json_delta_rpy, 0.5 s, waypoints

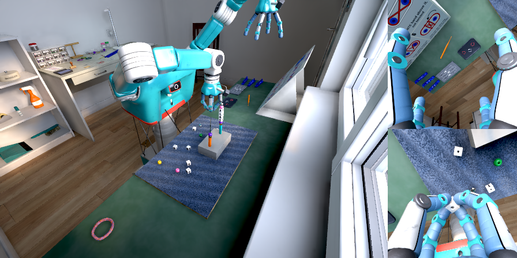R 421 -85 105, 0 0 -100, -91 -41 0, 9, tips 0 -11 123, 11 0 123, 0 12 123, -11 0 123. L 521 162 369, 0 0 -100, 0 -100 0, 126, tips 0 73 123, 73 0 123, 0 -73 123, -73 0 123. Base. Camera 767 -691 514, -48 64 -60, 82 57 -5

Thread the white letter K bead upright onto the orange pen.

{"right": {"position": {"x": 30.7, "y": -57.9, "z": 91.3}, "rotation": {"roll": 0.2, "pitch": -0.1, "yaw": -5.6}, "grip": 0.00, "thumb": {"thumb_x": 0.0, "thumb_y": 7.9, "thumb_z": -4.6}, "index": {"index_x": -11.0, "index_y": 0.0, "index_z": -6.1}, "middle": {"middle_x": 0.0, "middle_y": -12.0, "middle_z": -6.3}, "ring": {"ring_x": 11.3, "ring_y": 0.0, "ring_z": -6.0}}, "left": {"position": {"x": 0.3, "y": -0.1, "z": -0.2}}}
